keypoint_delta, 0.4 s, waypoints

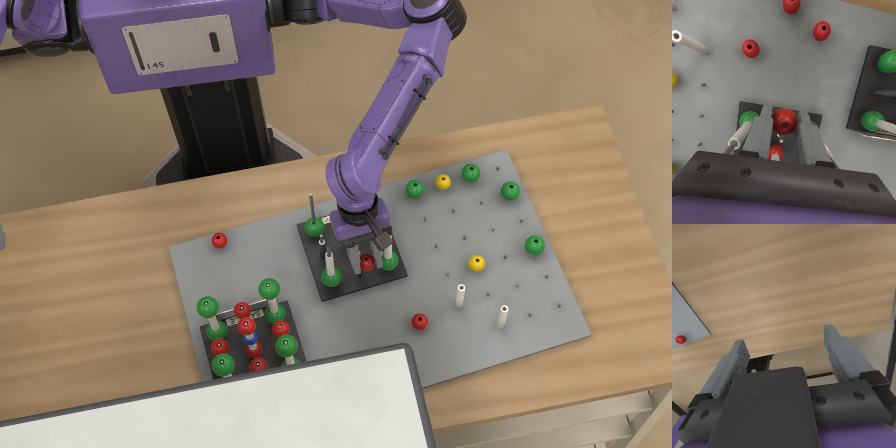R -663 1453 744, 0 100 0, -99 0 -12, 94. L -12 1607 773, 8 96 -28, -96 0 -29, 29. Base. Camera 2542, -4 88 47, 100 4 0

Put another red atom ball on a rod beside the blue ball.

R500500500500500500500500500 L487502529507500504491500499 B500500500
